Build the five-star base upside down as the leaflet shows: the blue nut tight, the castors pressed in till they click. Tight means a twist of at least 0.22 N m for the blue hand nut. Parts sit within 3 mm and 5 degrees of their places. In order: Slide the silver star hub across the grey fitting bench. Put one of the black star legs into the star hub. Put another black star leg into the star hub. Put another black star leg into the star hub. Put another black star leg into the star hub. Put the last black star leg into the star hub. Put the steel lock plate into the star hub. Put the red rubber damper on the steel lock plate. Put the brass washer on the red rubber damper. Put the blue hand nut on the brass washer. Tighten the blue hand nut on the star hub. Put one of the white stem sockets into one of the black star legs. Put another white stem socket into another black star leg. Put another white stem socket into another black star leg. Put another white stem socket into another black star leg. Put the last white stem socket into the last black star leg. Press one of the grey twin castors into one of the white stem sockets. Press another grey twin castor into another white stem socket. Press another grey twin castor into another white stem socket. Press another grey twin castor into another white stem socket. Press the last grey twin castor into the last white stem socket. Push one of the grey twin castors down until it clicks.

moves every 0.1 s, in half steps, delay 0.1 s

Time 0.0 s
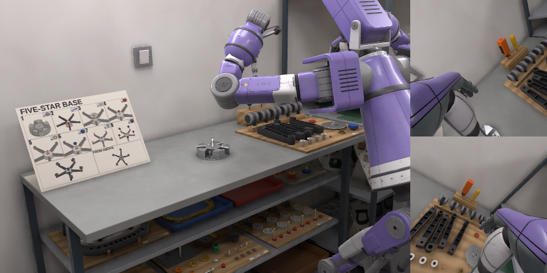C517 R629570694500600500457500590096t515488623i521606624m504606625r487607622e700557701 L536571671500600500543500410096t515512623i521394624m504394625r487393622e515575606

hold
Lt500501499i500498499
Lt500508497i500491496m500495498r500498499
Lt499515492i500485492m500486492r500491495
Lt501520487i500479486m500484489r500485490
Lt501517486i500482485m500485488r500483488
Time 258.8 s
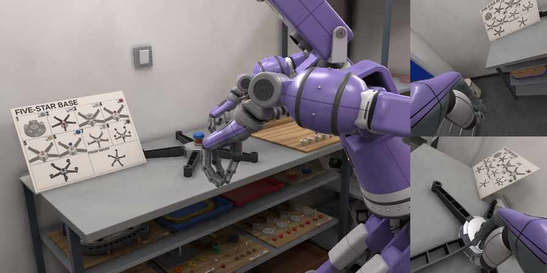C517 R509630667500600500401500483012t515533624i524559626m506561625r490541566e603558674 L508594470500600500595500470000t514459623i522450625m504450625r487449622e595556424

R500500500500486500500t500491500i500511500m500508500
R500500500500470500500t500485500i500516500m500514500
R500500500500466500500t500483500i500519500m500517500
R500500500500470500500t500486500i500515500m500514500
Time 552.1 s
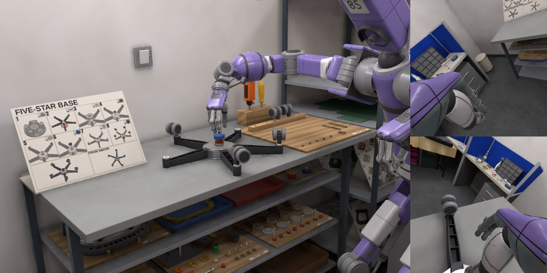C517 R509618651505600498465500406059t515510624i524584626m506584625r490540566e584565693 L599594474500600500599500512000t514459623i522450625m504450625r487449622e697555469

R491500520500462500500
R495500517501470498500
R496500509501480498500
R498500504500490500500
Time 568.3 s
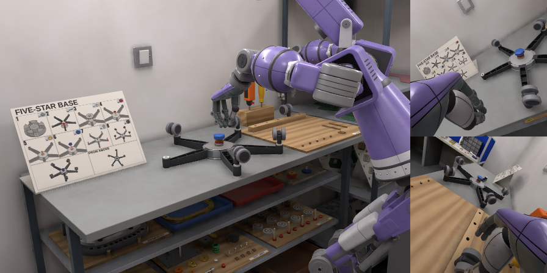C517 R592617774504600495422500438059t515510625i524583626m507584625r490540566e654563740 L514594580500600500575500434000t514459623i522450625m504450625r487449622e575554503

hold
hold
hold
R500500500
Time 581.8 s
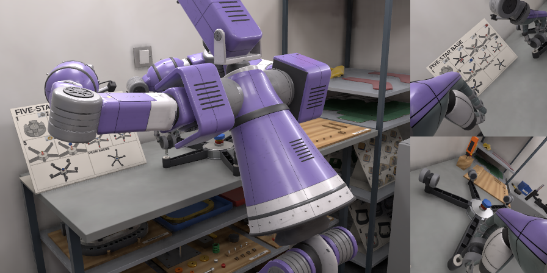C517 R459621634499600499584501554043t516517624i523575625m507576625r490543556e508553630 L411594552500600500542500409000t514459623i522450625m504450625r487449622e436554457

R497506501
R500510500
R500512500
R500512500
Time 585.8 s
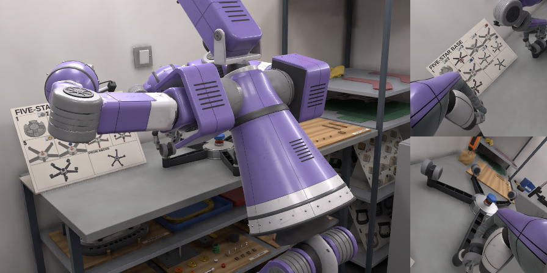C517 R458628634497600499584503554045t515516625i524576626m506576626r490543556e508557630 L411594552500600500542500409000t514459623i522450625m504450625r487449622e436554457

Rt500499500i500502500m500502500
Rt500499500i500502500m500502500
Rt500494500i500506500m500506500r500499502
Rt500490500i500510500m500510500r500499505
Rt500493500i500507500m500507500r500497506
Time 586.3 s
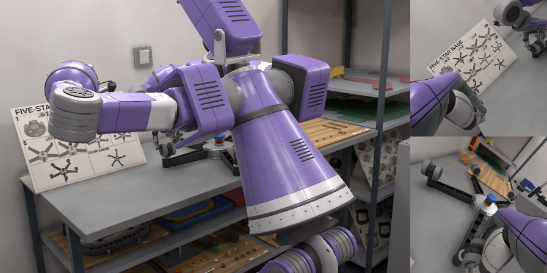C517 R458628634497600499584503554052t515512625i524580626m506580626r490543556e508557630 L411594552500600500542500409000t514459623i522450625m504450625r487449622e436554457

Rt500498500i500503500r500498506
R500496500r500499505
R500482500
R500464500t500501500
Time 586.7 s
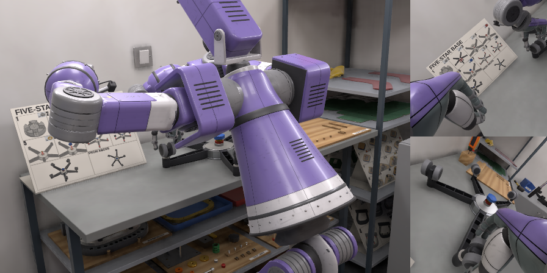C517 R458627634497600499584503554065t515506625i524586626m506587626r490540565e508557630 L411594552500600500542500409000t514459623i522450625m504450625r487449622e436554457

R500446500r500500501e502454490 Le500498500
R504434502501498498500e507442490
R522426509501492498500e528438505
R545432521498484499500e551428517
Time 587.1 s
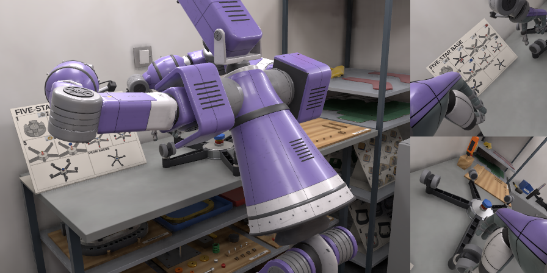C517 R459617634497600499584503554064t515507625i524586626m506587626r490540566e509549629 L411594552500600500542500409000t514459623i522450625m504450625r487449622e436554457

R572450535500478500500e577430533
R590470543500472500500e596448545
R600482547499470497500e606464547
R599486549499470497500e609472540
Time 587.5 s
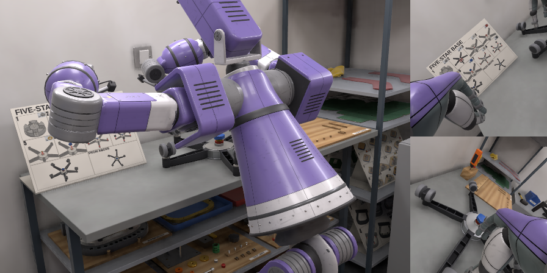C517 R472607641498600499575502566064t515507625i524586626m506587626r490540566e524536636 L411594552500600500542500409000t514459623i522450625m504450625r487449622e436554457

R598488546501470498500e614486538
R596488545501470498500e620498534
R599486549501470498500
R597486548501470498500
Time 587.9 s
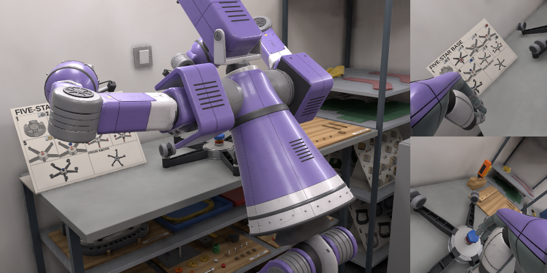C517 R493604651499600499558502581064t515507625i524586626m506587626r490540566e548532644 L411594552500600500542500409000t514459623i522450625m504450625r487449622e436554457

R598486546500470500500e639524509
R596488545500470500500e640546503
R600488547501470498500e642562493
R600488547501470498500e637574480
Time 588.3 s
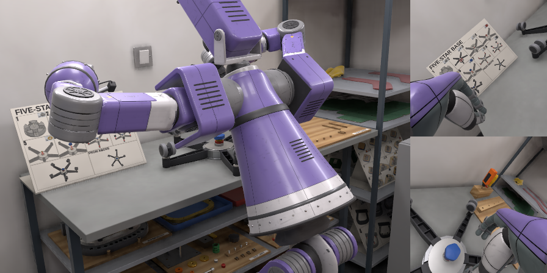C517 R513601661499600498539502592064t515507625i524586626m506587626r490540566e577538646 L411594552500600500542500409000t514459623i522450625m504450625r487449622e436554457

R599488549501470498500e631582467
R599488549501470498500e624582453
R598488546501470498500e607574443
R598486546502470501500e595570436
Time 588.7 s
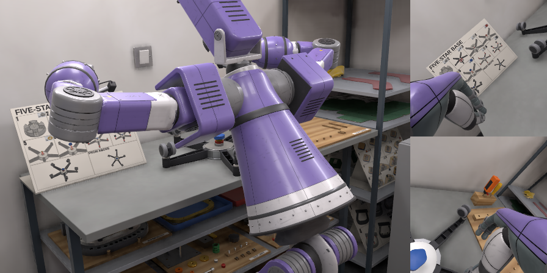C517 R534598671500600499517501598064t515507625i524586626m506587626r490540566e605554640 L412594552500600500542500409000t514459623i522450625m504450625r487449622e436554457

R600486547502470501500
R598488546503470499500
R592488544501470498500
R585490540501472498500
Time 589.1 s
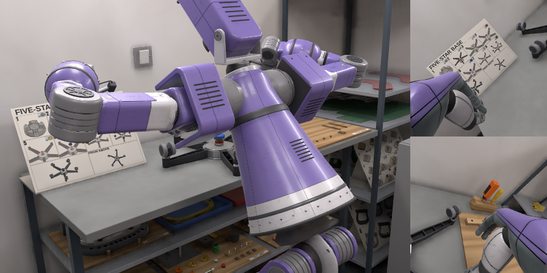C517 R554595680500600499496501600064t515507625i524586626m506587626r490540566e622567626 L412594552500600500542500409000t514459623i522450625m504450625r487449622e436554457

R572490535502476501500e527516462
R556492526502482501500
R542494520501488498500
R527496514501492498500
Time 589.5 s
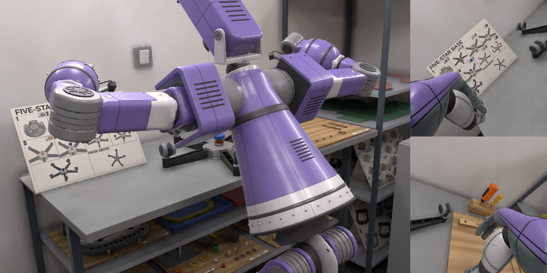C517 R569593688500600500479500598064t515507625i524586626m506587626r490540566e628572618 L411594552500600500542500409000t514459623i522450625m504450625r487449622e436554457

R512498507
R504500502
hold
hold
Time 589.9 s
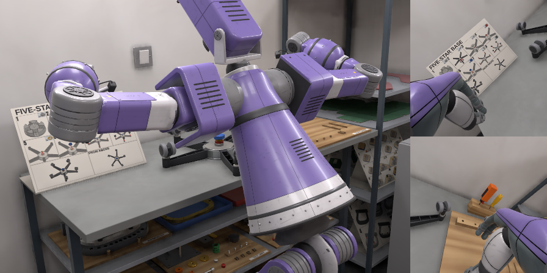C517 R573593690501600500475500597064t515507625i524586626m506587626r490540566e629572617 L411594552500600500542500409000t514459623i522450625m504450625r487449622e436554457

R484500502500498500500t500502500i500498500m500497500
R468500504500494500500t500504500i500499500
R447500506500492500500t500516499i500493500m500492499r500500498
R433500509500490500500t499500500i500501500m500499500r501500500
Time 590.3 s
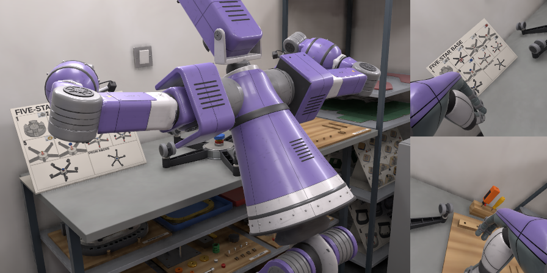C517 R569593690501600500473500596060t515510625i524585626m506584626r490540566e628571619 L412594552500600500542500409000t514459623i522450625m504450625r487449622e436554457

R413500511500486500500t500497500i500499500m500501500r500500501
R399500513499484502500r500500501
R392500515499484502500
R387500515500482500500
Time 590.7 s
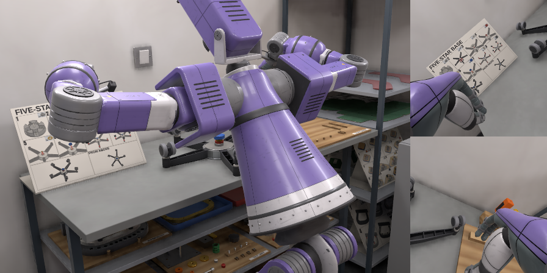C517 R550593692500600500463500593058t515510625i524583626m506583625r490540566e621565628 L411594552500600500542500409000t514459623i522450625m504450625r487449622e436554457

R383500513502482501500
R385498514502482501500
R387498515501482503500
R383500513499482502500e416472545
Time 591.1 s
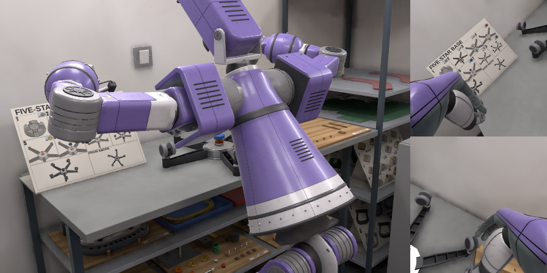C517 R526593695501600500452500588058t515510625i524583626m506584625r490540566e607559640 L411594552500600500542500409000t514459623i522450625m504450625r487449622e436554457

R385500514500482500500e412470539
R385498514502482501500
R387498515502482501500
R384498516501482503500
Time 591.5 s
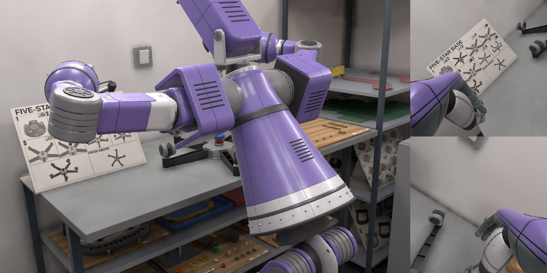C517 R502593698501600499441501580058t515510625i524583626m506584625r490540566e588553648 L411594552500600500542500409000t514459623i522450625m504450625r487449622e436554457

R387500515501482503500
R387506515502482501500
R390520514502482501500e391506506
R396536514502484501500e394512498
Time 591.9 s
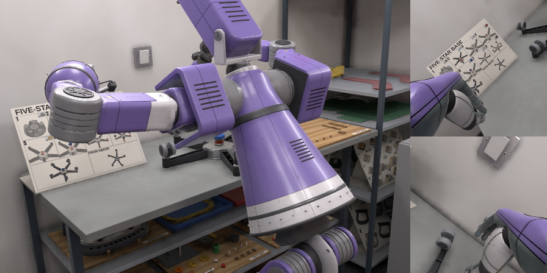C517 R478594701500600499430501572058t515510625i524583626m506584625r490540566e566552652 L412594552500600500542500409000t514459623i522450625m504450625r487449622e436554457

R417558512502488501500
R441574510502492501500
R466574507501494503500
R485564505
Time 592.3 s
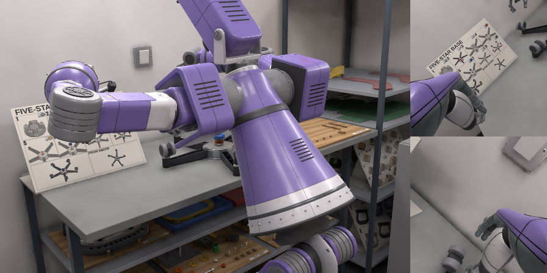C517 R462606703501600499425501566058t515510625i524583626m506584625r490540566e547557651 L411595552500600500542500409000t514459623i522450625m504450625r487449622e436554457

R495550502
R497534501
R500516500
hold
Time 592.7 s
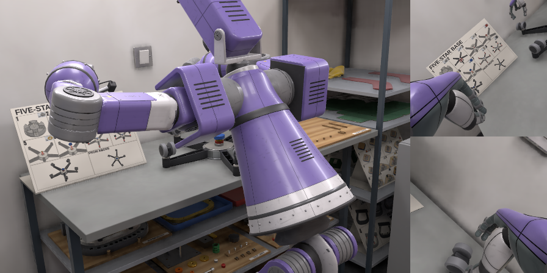C517 R461615703500600500424500565058t515510625i524583626m506584625r490540566e545563651 L411594552500600500542500409000t514459623i522450625m504450625r487449622e436554457

hold
hold
R500512500500498500500
R500524500
R500534500500498500500
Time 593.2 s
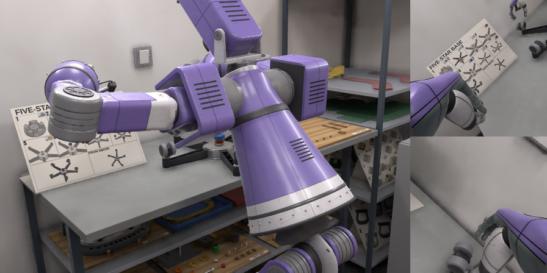C517 R461616703500600500424500565058t515510625i524583626m506584625r490540566e545564651 L411594552500600500542500409000t514459623i522450625m504450625r487449622e436554457

R498538499
R498538499e496512498
R500534500
R500526500
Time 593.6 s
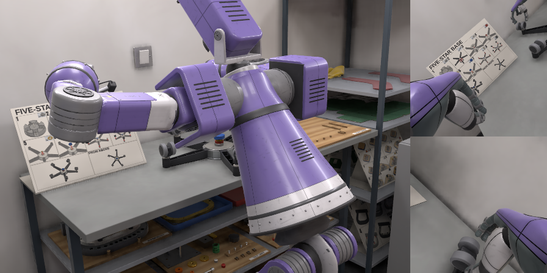C517 R461624703500600500423500564058t515510625i524583626m506584625r490540566e544568651 L411594552500600500542500409000t514459623i522450625m504450625r487449622e436554457

R500518500
R500510500
hold
hold
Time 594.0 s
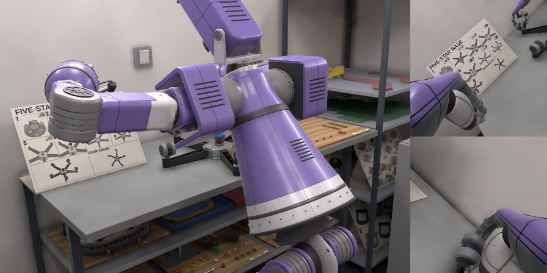C517 R461628703500600500423500564058t515510625i524583626m506584625r490540566e544569651 L411594552500600500542500409000t514459623i522450625m504450625r487449622e436554457

hold
Rt500505500i500496500m500495500
hold
Rt500505500i500496500m500495500
Rt500504500i500495500m500495500
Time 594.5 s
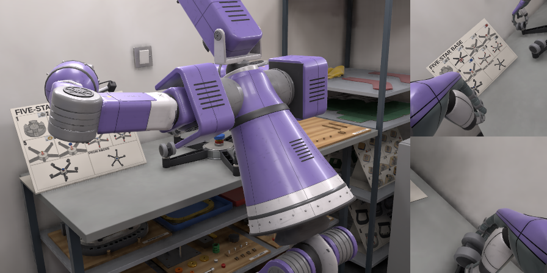C517 R461628703500600500423500564051t515514625i523580626m506579625r490540566e544569651 L411594552500600500542500409000t514459623i522450625m504450625r487449622e436554457

Rt500504500i500495500m500495500
Rt500499500i500498500m500499500
Rt501514498i499493499m500493498r500500499
Rt502530493i499485497m499486496r500500497
Rt503541486i498479495m499480493
Rr500500497
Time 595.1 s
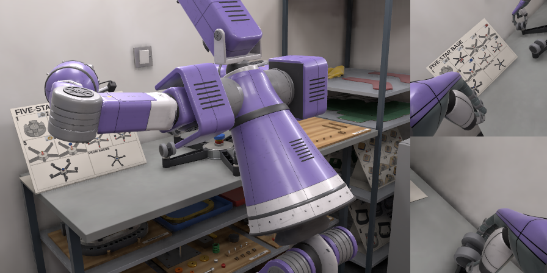C517 R461628703500600500423500564044t515517624i524576626m506576625r490540564e544569651 L411594552500600500542500409000t514459623i522450625m504450625r487449622e436554457

R500500500t504541486i498477494m500478493r500500497
R500502500
R500504500500498500500r500500497
R499506497
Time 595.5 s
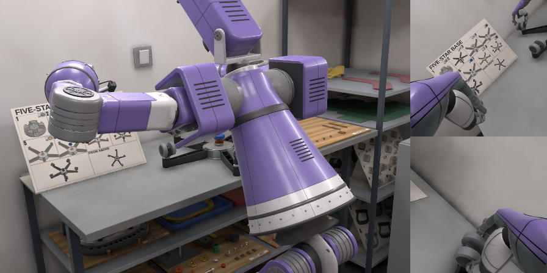C517 R461628703499600500423500564043t516517624i524576626m507576625r490540561e544569651 L412594552500600500542500409000t514459623i522450625m504450625r487449622e436554457

R497506497500496500500r500501497
R496506494
R494506493500496500500
R494506493r500501499
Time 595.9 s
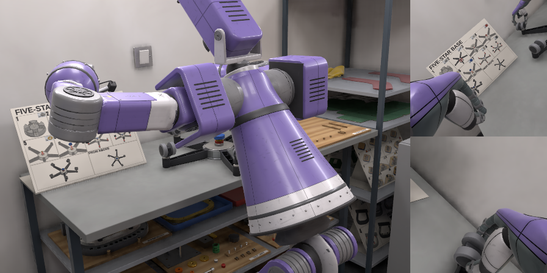C517 R460628703499600500422500563043t516517624i524576626m507576625r490541558e544570651 L412594552500600500542500409000t514459623i522450625m504450625r487449622e436554457

R496506494500496500500
hold
R497504497r500501499
R499500497498500499500
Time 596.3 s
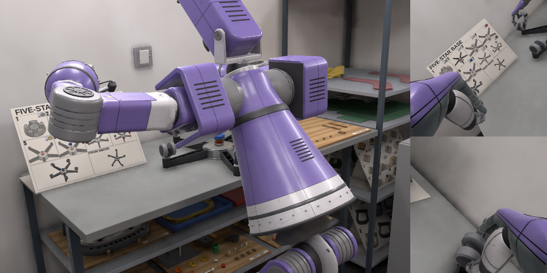C517 R460628702500600500421499561043t516517625i524576625m507576625r490542557e544570651 L412594552500600500542500409000t514459623i522450625m504450625r487449622e436554457

hold
R500500500500500500500
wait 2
Rt501522495i499489498m499489497
Rt499500500i499500500m500499500
Rt500499500i500501500m500501500
Rt500499500i500502500m500501500
